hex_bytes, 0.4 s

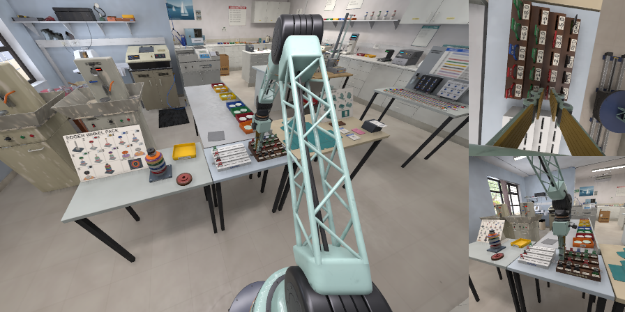R 175 704 916, 0 100 0, 33 0 -95, 18. Camera 786, 0 65 76, 100 0 0

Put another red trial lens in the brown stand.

7AB8106F3800800800E5C
